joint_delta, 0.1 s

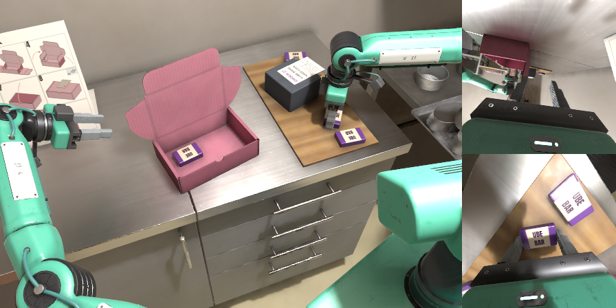R joints 129 59 -123 112 -72 84 12, 520 -328 26, 0 0 -100, -58 82 0, 69. L joints 94 32 -77 43 -39 91 -76, 768 215 134, -7 -86 -50, 100 -8 0, 48. Torso joints 444. Base. Camera 48 333 786, 54 -36 -76, -60 -80 -4

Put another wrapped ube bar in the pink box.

R511497510492514518498497 L500501500501500500500500 B500500500
